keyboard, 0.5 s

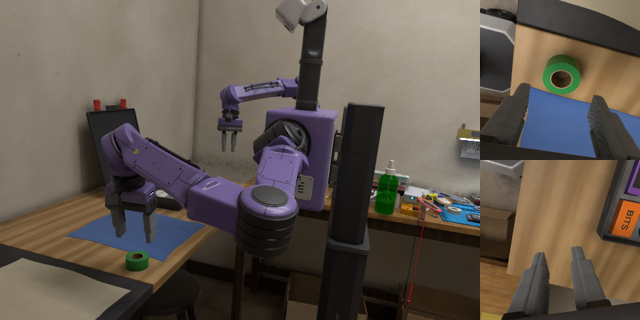R -28 244 1367, 1 100 0, -99 1 -14, 26. L -210 338 732, 5 98 21, -97 0 24, 63. Base. Camera 1226, 2 21 98, 100 -7 0

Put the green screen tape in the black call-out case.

L> d1 f30 w5 z11
